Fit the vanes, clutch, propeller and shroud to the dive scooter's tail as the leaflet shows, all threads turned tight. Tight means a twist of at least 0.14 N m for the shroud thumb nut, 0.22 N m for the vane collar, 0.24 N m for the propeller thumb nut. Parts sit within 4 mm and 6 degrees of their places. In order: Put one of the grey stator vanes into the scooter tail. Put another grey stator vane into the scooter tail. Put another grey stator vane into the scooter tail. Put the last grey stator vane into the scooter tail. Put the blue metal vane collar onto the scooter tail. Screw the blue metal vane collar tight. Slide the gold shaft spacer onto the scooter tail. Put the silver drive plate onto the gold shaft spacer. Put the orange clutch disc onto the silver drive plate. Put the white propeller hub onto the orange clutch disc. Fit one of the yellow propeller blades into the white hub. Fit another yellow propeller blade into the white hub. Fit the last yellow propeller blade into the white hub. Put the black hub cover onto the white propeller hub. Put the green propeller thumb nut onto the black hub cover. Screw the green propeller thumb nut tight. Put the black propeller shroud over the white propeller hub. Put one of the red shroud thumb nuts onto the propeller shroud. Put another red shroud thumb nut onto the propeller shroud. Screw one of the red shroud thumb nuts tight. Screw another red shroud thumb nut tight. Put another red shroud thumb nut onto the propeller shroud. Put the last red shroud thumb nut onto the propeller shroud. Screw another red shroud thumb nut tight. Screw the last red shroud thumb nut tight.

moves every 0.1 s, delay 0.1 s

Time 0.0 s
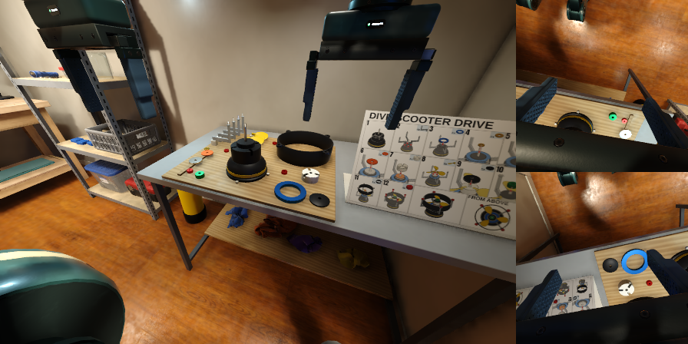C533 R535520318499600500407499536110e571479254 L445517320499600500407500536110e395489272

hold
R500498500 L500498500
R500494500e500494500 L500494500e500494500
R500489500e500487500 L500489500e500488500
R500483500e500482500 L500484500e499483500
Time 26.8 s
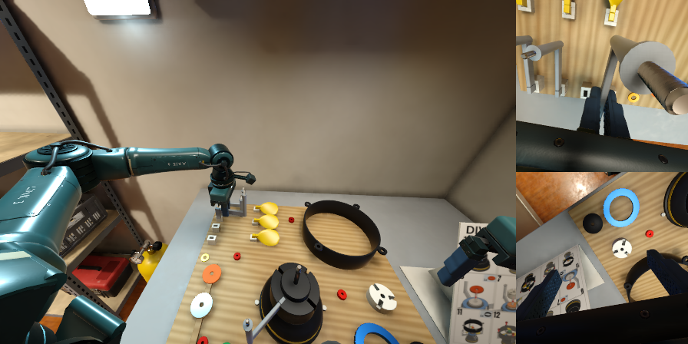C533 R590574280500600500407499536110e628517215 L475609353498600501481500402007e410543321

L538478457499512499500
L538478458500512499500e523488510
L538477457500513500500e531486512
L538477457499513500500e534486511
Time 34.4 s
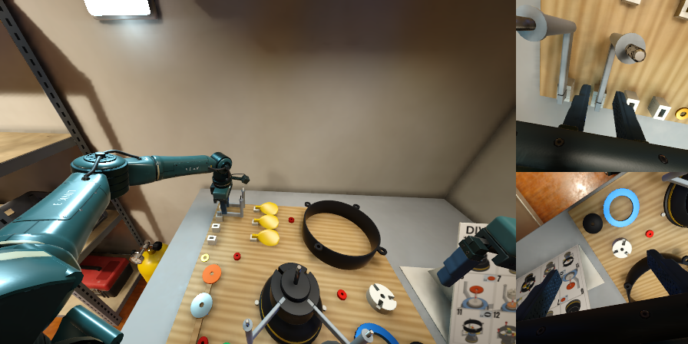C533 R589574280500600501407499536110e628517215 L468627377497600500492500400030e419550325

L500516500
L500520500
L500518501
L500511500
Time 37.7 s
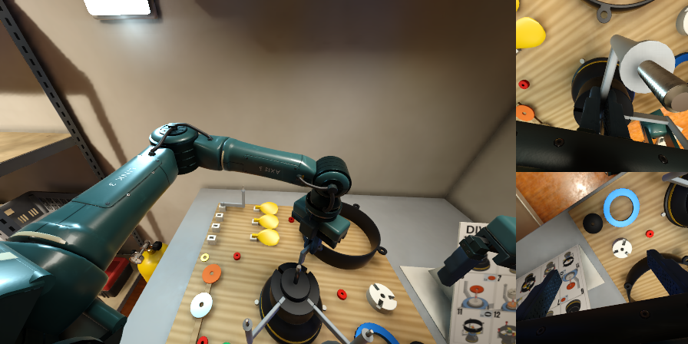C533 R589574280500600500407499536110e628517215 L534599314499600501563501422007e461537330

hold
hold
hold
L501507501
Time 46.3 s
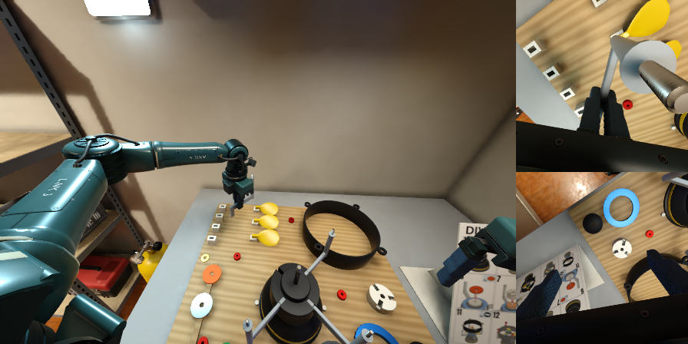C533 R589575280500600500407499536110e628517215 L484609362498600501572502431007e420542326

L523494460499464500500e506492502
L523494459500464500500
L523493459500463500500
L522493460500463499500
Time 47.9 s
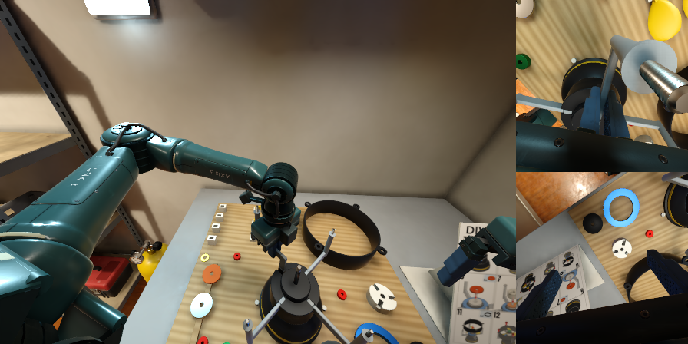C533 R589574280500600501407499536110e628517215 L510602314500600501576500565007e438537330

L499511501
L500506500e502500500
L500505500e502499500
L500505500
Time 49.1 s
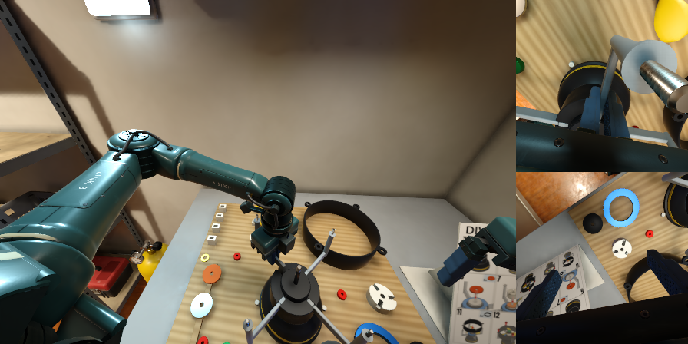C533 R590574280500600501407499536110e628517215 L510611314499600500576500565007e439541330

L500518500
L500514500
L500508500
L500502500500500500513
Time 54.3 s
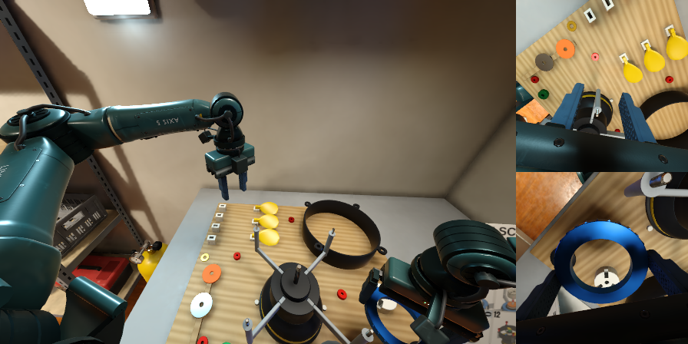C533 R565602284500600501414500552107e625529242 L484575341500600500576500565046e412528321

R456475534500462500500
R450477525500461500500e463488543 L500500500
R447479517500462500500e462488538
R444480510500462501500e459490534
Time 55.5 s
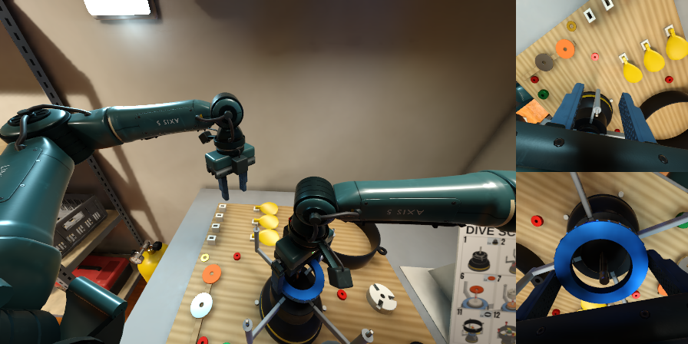C533 R523602302500600500416500445107e592531279 L484576341500600500576500565046e412528321

R500504500
hold
hold
R499502500
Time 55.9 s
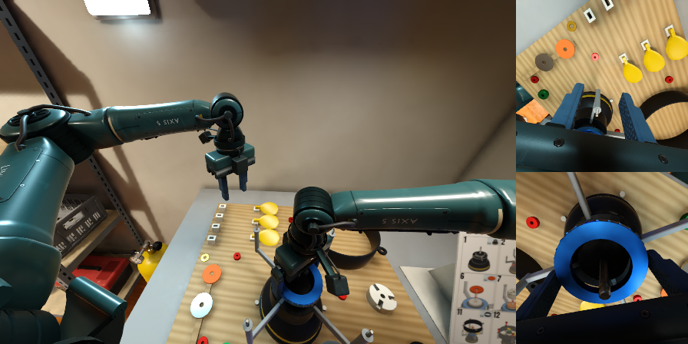C533 R523606302500600500416500445107e592533279 L484576341500600500576500565046e412528321

R498505500
R499506500
R500505500
R500505499
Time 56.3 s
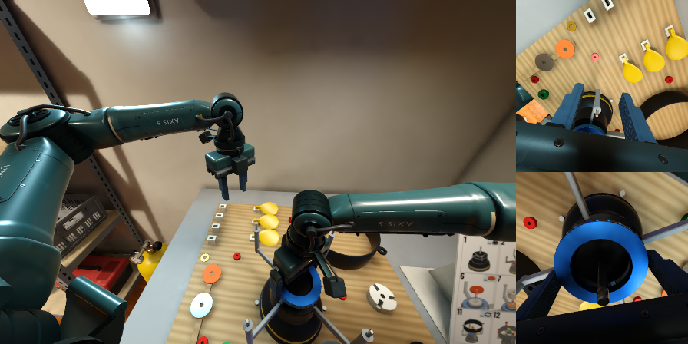C533 R522608302500600500416500445107e592534280 L484576341500600500576500565046e412528321

R500505499
R499506500e498499501
R500507500
hold
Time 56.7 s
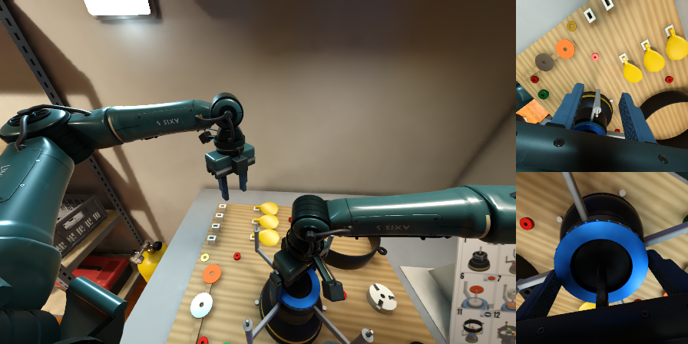C533 R522610302500600500416500445107e591534280 L484576341500600500576500565046e412528321

R502501500
R501500500
hold
R501500500500504499500
R502500500500524499500
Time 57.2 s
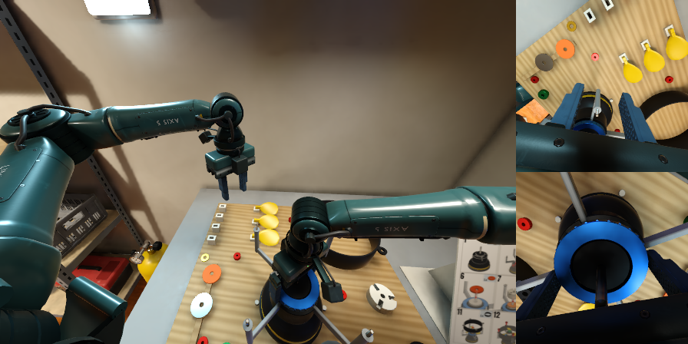C533 R522611301499600500416499446107e591535280 L485576341500600500576500565046e412528321

R502500500500546499500
R502500500500555499500
R501500500500557499500
R501500500500557500500
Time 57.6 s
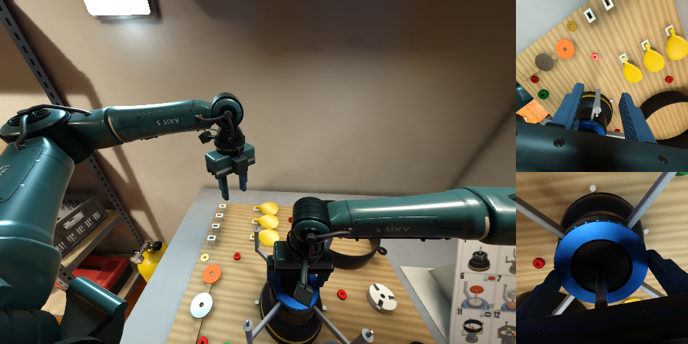C533 R523611302499600501401499511107e591535280 L484576341500600500576500565046e412528321

R500500500500557500500e499495500
R500500500500557500500
R499499500499557500500
R499499500499557500500
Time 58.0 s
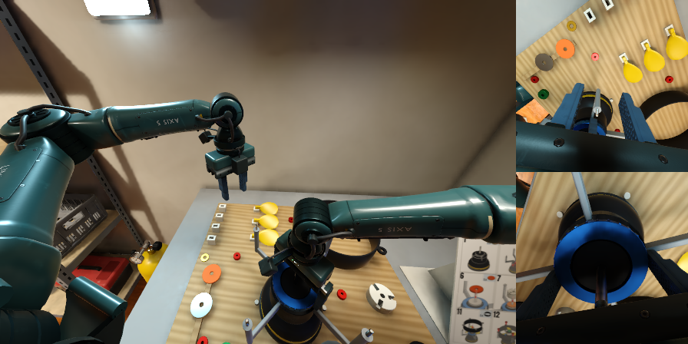C533 R523611301500600501445499583107e591534280 L484576341500600500576500565046e412528321

R499499500499557500500
R498499501499557500500
R498499501500557501500e497497501
R498499502500557501500
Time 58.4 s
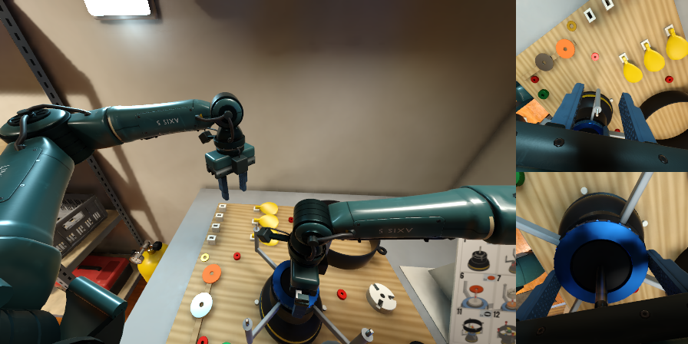C533 R523611301500600501528499596107e591534280 L484575341500600500576500565046e412528321

R498499502500557501500
R498499503500557501500
R498499503500557501500e499497500
R498499504500558501500
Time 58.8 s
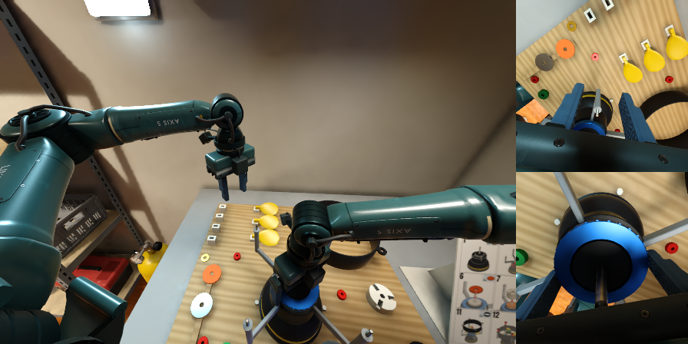C533 R523612300501600500591499541107e591533280 L484576341500600500576500565046e412528321

R499499504501558501500
R499499504501557501500
R500499504501557501500e498496500
R500499504501557500500e498493500
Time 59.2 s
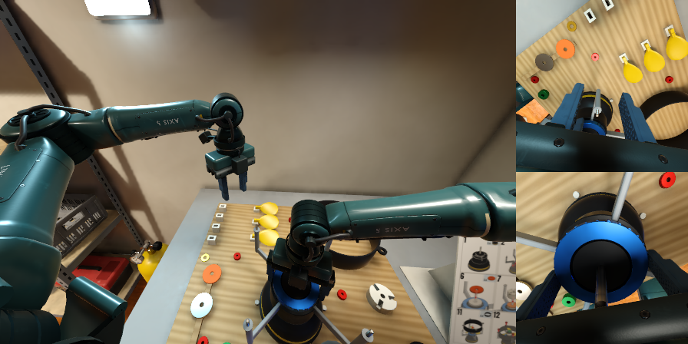C533 R522612300500600500590500456107e590532281 L485576341500600500576500565046e413528321

R501499504501558500500
R501499504501557500500
R502499504501553500500
R502499503501533500500
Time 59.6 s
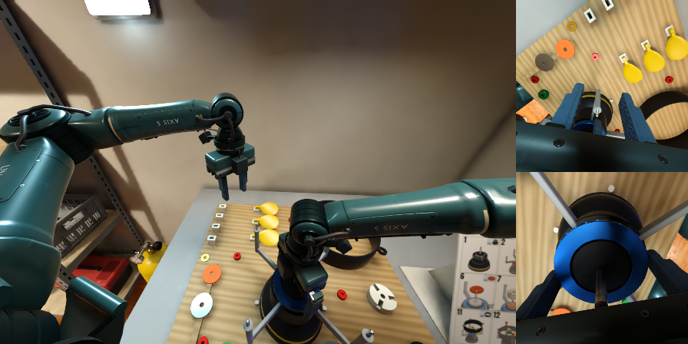C533 R522612300500600500525500403107e589531281 L485576341500600500576500565046e413528321

R502499502501512500500
hold
hold
R503497502501499500510
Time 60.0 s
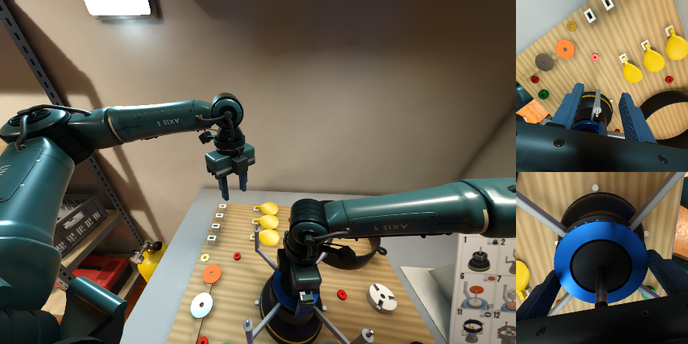C533 R522612301499600500505500400107e589531281 L485576341500600500576500565046e413528321

R504495502501495500500
R503492502501481500500
R501492501500466500500
R500495501500454500500
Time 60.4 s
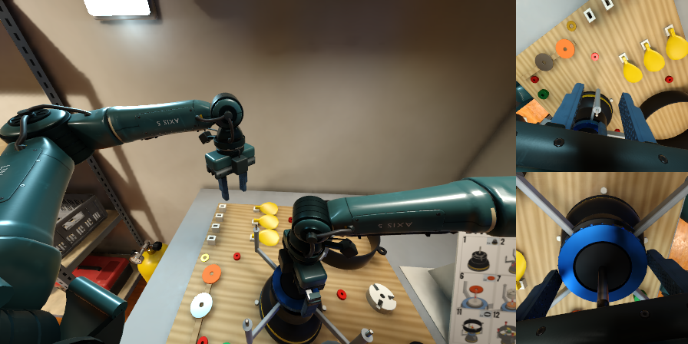C533 R522610301499600500525500403110e590530280 L484576341500600500576500565046e412528321

R500498501500446500500e500500500
R500500501501442500500
R500500500501442500500
R500500500500443500500
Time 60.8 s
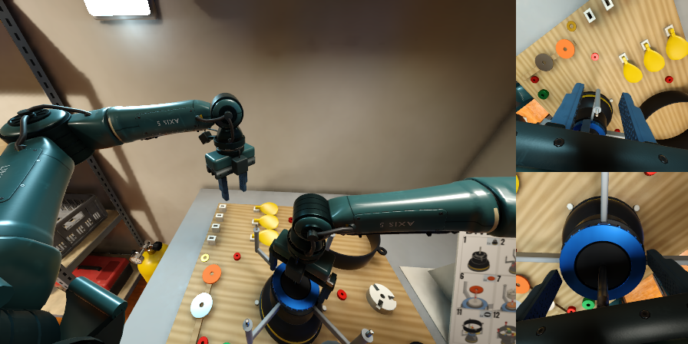C533 R523609301499600501588501452110e591530280 L485576341500600500576500565046e412528321

R500500500500443499500
R500500500500442500500
R500500499500442500500
R500500500500442500500e500500500
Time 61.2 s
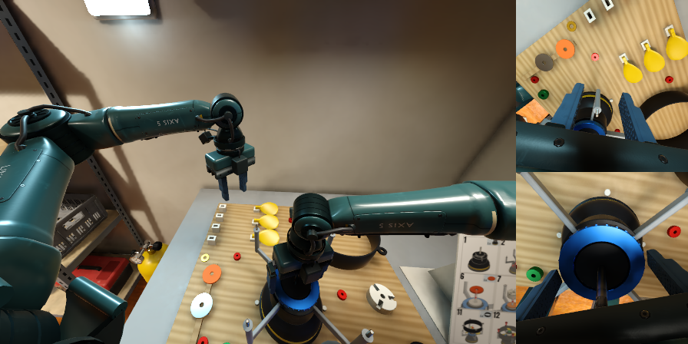C533 R523609301499600500593500537110e591532280 L485576341500600500576500565046e413528321

R500500500500442500500
R501500501500442500500
R501501500500442500500
R501500501501443500500
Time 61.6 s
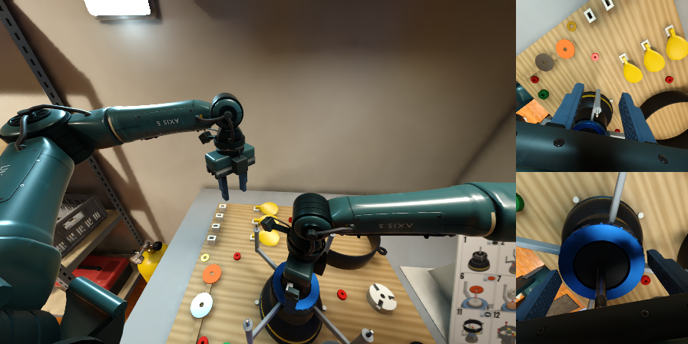C533 R522609301499600500530500595110e592533280 L484576341500600500576500565046e412528321

R500500501501443500500
R500500501501442500500e499498500
R500500501500442500500
R500500501500442500500
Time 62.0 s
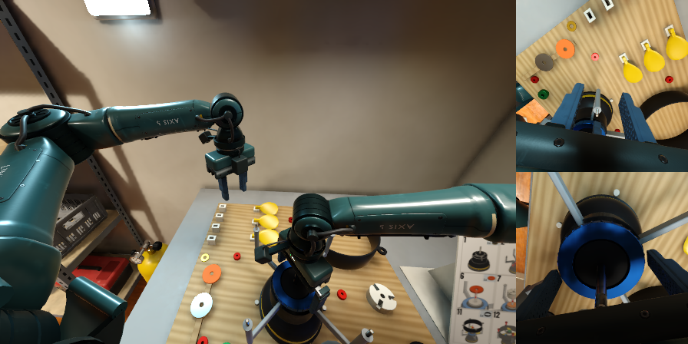C533 R523609301500600501445499584110e592534280 L484576341500600500576500565046e412528321

R500500501500442500500
R500500500500442500500
R500501499500443500500
R500501499500442500500
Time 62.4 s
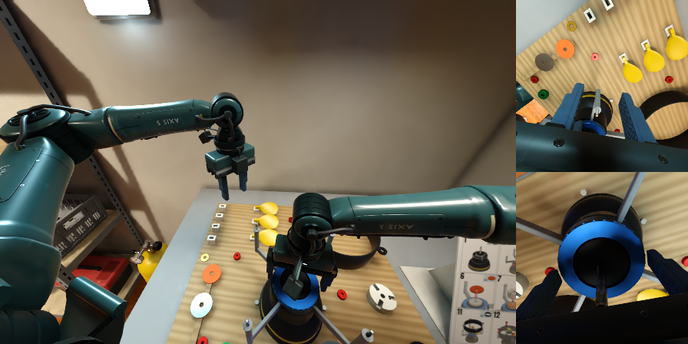C533 R523609301500600500401500511110e592535280 L484576341500600500576500565046e412528321

R500502500500443500500e498501501
R500504501500451500500
R501506500500460499500
R501506500500476499500
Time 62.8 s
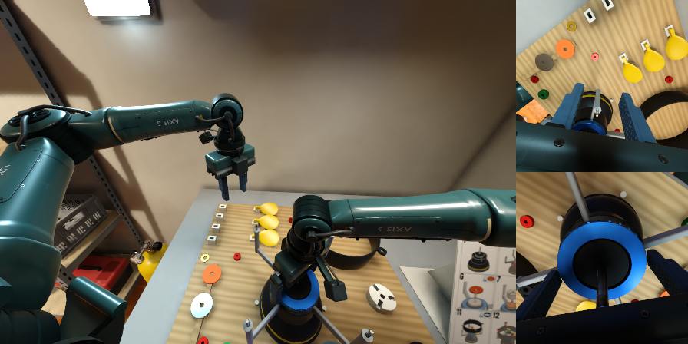C533 R522610301499600500422500437110e592536280 L485576341500600500576500565046e413528321

R501505500500490500492
R501503501500498500500
R501501501501506500500
R501501501501525500490
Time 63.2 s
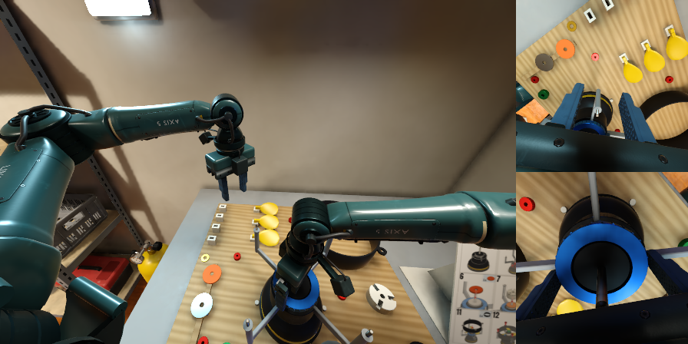C533 R522611301499600500432499426109e592537280 L485576341500600500576500565046e413528321

R501501501500543499500
R501501501500553499500e500496500
R501501501500556500500
R501501501500556500500
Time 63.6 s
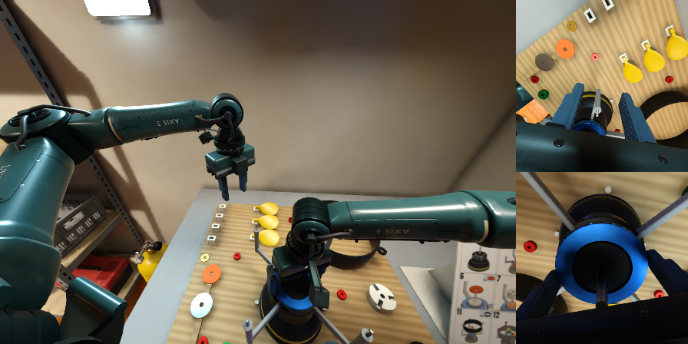C533 R522611301499600500402499482108e592537280 L484576341500600500576500565046e412528321

R501501501500557500500
R500501501500557500500
R500501501500556500500
R500501501500556500500e497496501
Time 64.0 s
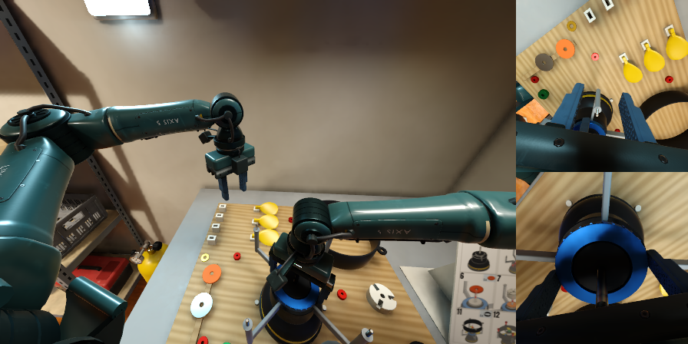C533 R523611301499600501422499562108e592537280 L484576341500600500576500565046e412528321

R499501501500556500500
R499501501500556500500
R499501501500556500500
R499501502500556500500
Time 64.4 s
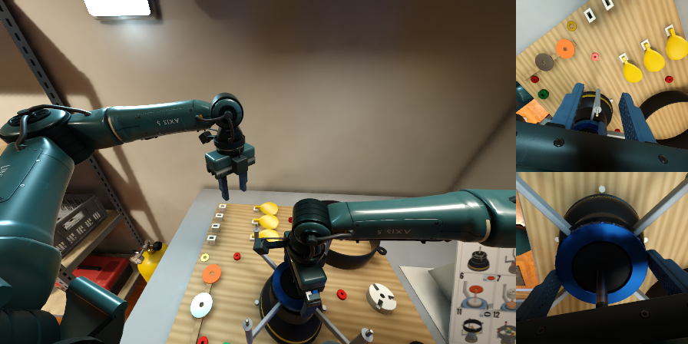C533 R523611301500600501494499600108e592536280 L484576341500600500576500565046e412528321

R499501502500556501500
R499501502500556501500
R499501502500557501500e500499500
R499501503500557501500
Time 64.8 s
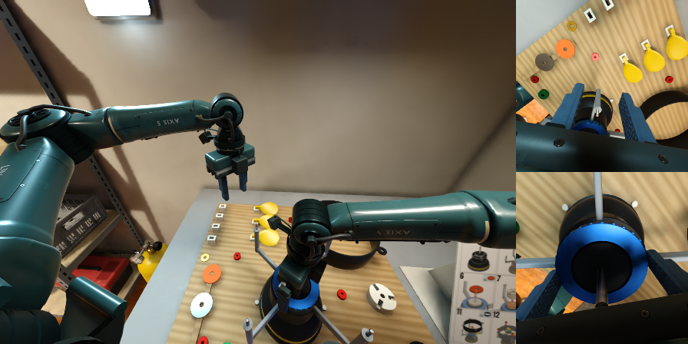C533 R523611301500600501570499571108e592536280 L484576341500600500576500565046e412528321

R499501503500556501500
R500501503500556501500
R500501503500557501500e499497500
R500501503501557501500
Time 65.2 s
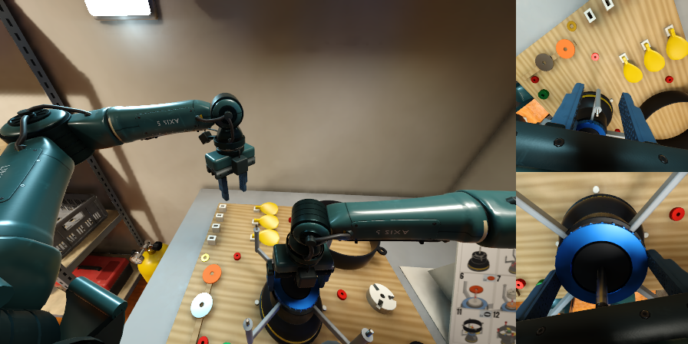C533 R523611301500600500600500495108e592536280 L485576341500600500576500565046e413528321

R500501503501557501500
R501501503501556501500
R501501503501556500500
R501501503501557500500
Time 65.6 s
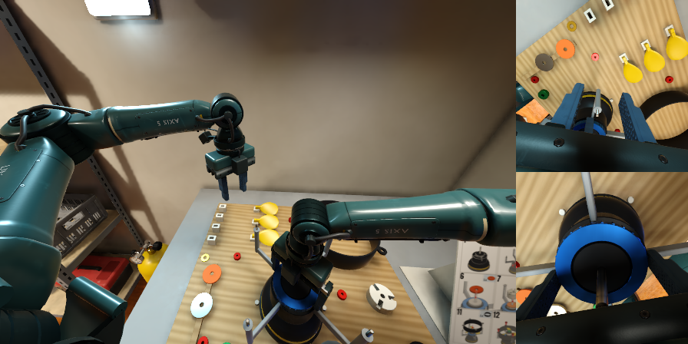C533 R522611301500600500562500422108e591536280 L485576341500600500576500565046e413528321

R501501503501553500500
R502501502501533500500
R502501502
hold
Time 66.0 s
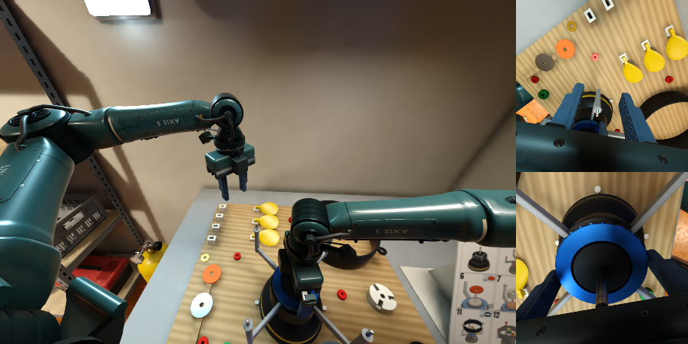C533 R522611301500600500507500400108e592536280 L485576341500600500576500565046e413528321

hold
R502499502501500500510
R502497502501496500500
R501494502501483500500
R500492501501467500500e500492499
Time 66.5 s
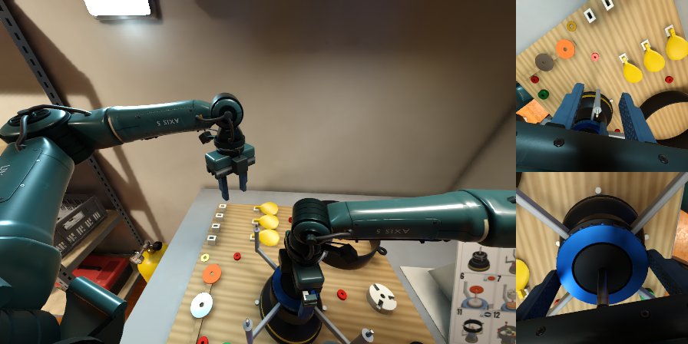C533 R523611301500600500510500400110e592536280 L484576341500600500576500565046e412528321

R499495501500454500500
R500498500500446500500
R500500501500443500500
R500500500500442500500
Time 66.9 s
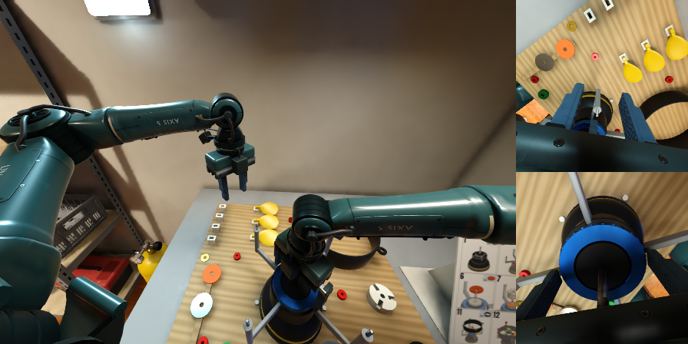C533 R523609301500600501568501426110e592535280 L484576341500600500576500565046e412528321

R499500500500442500500
R500500500500442500500
R500500500500443500500
R500500500500443500500e500499500
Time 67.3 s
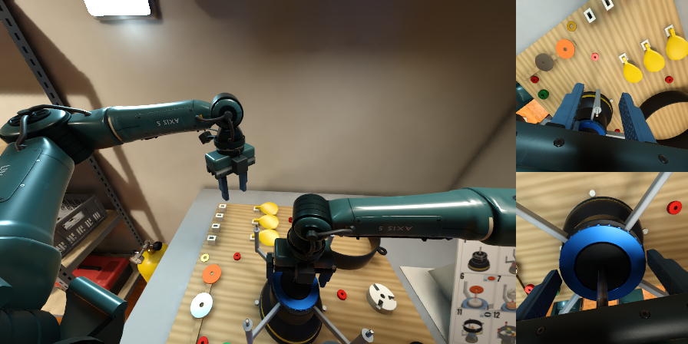C533 R523609301499600500600501506110e592536280 L484576341500600500576500565046e412528321

R500500499500442499500
R501500500501442499500
R501501500500442500500
R501501501500442500500
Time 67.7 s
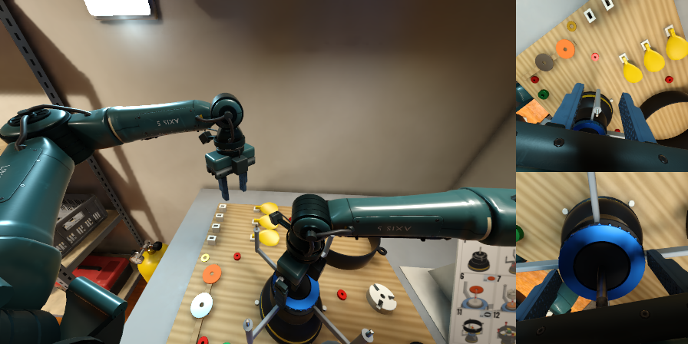C533 R522609301500600501559500581110e592536280 L485576341500600500576500565046e413528321

R501500501500443500500
R500500501501443500500e499497500
R500500501501442500500
R500500501500442500500
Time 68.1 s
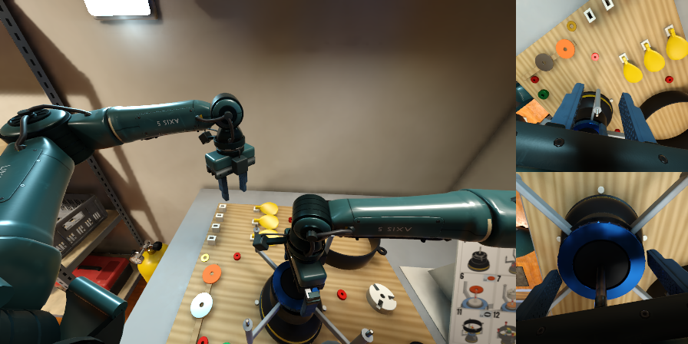C533 R523609301500600500475500597110e592536280 L484576341500600500576500565046e412528321

R500500501500442500500
R500500501500442500500
R500500500500442500500
R500501500500443500500
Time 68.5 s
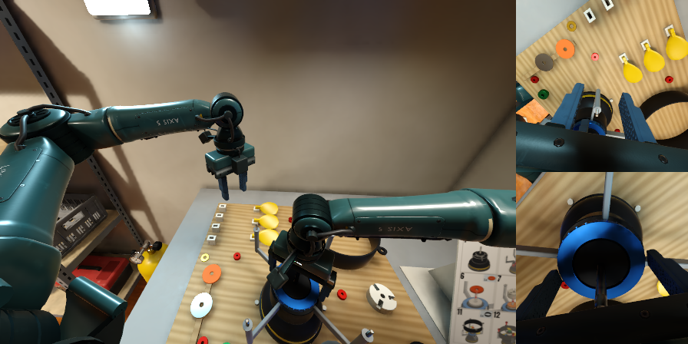C533 R523609301500600501409500541110e592536280 L484576341500600500576500565046e412528321

R500501500500442500500
R500502499500444500500e500500500
R500505499500450500500
R501506500500459499500
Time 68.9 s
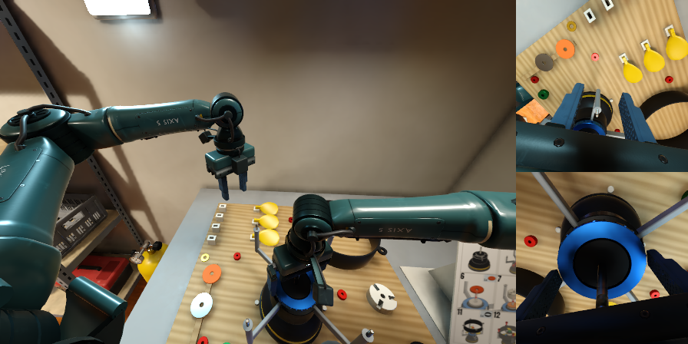C533 R523609301499600501409500458110e593537280 L485576341500600500576500565046e413528321

R501505501500476499500
R500503500500491500492
hold
R501501501500505500500
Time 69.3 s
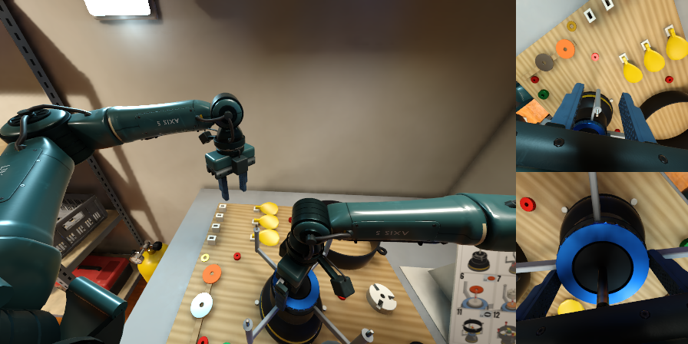C533 R522611301499600500433500425108e592538280 L485576341500600500576500565046e413528321

R501501501500524500500
R501501501500544500493
R501501501500553500500e500499500
R501501501500556500500
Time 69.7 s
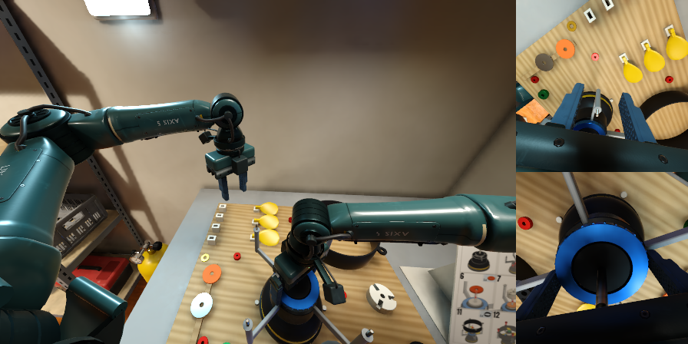C533 R522611301499600500412500452108e592539280 L485576341500600500576500565046e412528321

R501501501500557500504
R500501501500557500500
R500501501500556500500e500498500
R500501501500556500500
